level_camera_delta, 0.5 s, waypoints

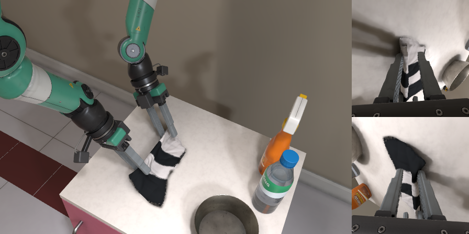R -39 681 436, 56 82 -13, -66 54 52, 26. L 25 682 552, 42 81 -40, 79 -54 -28, 26. Base. Camera 1451, 5 74 67, 100 -7 0

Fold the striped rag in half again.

R488481510503500505512 L486480506502500506511 B500500500
